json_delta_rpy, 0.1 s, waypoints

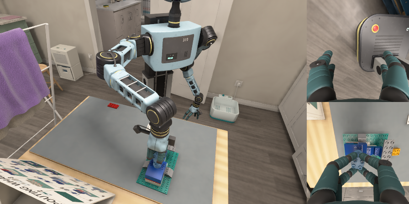R 570 -342 965, -1 0 -100, -70 71 0, 3, tips 20 -8 130, 19 11 130, -19 8 130, -19 -8 129. L 59 268 468, 0 -18 -98, 0 -98 18, 112, tips 19 66 131, 19 -66 131, -19 -66 131, -19 66 131. Base. Camera 876 -520 1499, -70 35 -62, 43 90 3

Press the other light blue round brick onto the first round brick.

{"right": {"position": {"x": 1.4, "y": 1.3, "z": -13.1}, "rotation": {"roll": 0.1, "pitch": -0.4, "yaw": 0.1}, "grip": 0.00, "thumb": {"thumb_x": -1.4, "thumb_y": 7.4, "thumb_z": -3.0}, "index": {"index_x": 0.0, "index_y": -10.1, "index_z": -4.3}, "middle": {"middle_x": 0.0, "middle_y": -9.8, "middle_z": -4.7}, "ring": {"ring_x": 0.0, "ring_y": 7.8, "ring_z": -3.1}}, "left": {"position": {"x": -0.1, "y": 0.3, "z": -0.1}, "index": {"index_x": 0.0, "index_y": -0.1, "index_z": 0.0}, "middle": {"middle_x": 0.0, "middle_y": -0.1, "middle_z": 0.0}, "ring": {"ring_x": 0.0, "ring_y": 0.1, "ring_z": 0.0}}, "base": {"forward": -0.4, "left": -0.5, "turn_left": 0.1}}
